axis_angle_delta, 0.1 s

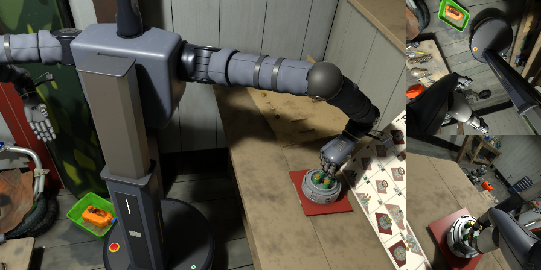R 46 -651 894, 0 -1 -100, -74 67 -1, 2, tips 10 33 124, 17 56 126, 7 44 66, -10 42 58, -22 41 53. L 11 377 912, -63 -77 -9, -1 -11 99, 96, tips 15 12 123, 21 -106 124, 4 -106 125, -13 -107 122, -28 -104 102. Base. Camera -802 -437 1798, 70 19 -69, 25 -97 -1

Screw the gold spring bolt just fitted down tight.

right position: 0.1 -0.1 -0.1; rotation: 0.12 -0.52 0.84 0.9; gripper: 0.6; thumb: 0.1 -0.3 0.0; index: -0.1 0.3 0.0; middle: 0.0 0.0 0.0; ring: -0.1 0.0 0.0; little: 0.0 0.0 0.0
left position: 0.0 0.0 0.0
base: 0.0 0.0 0.0
